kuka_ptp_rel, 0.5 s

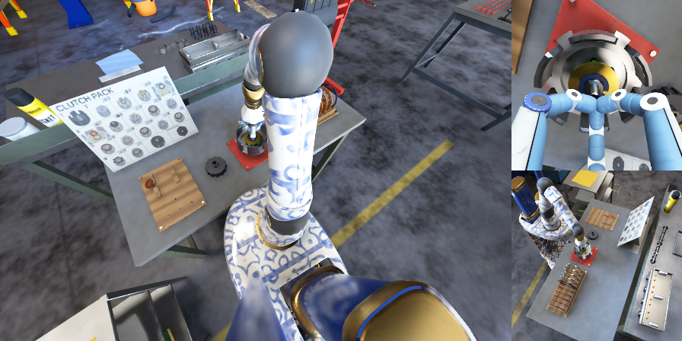R joints 10 15 -5 117 6 48 -116, 439 -84 119, 2 5 -100, -13 99 5, 0, tips 0 -8 132, 6 3 131, -6 3 132. Torso joints 533. Base. Camera -3 122 688, 42 -21 -88, -45 -89 0

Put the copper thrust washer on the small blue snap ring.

PTP_REL {A1 -0.83, A2 -3.11, A3 0.14, A4 -2.03, A5 -0.81, A6 4.98, A7 2.29}
SET_thumb({thumb_x 0.0, thumb_y -3.1, thumb_z 1.4})
SET_index({index_x 4.0, index_y 1.9, index_z 1.4})
SET_middle({middle_x -3.3, middle_y 2.6, middle_z 0.8})
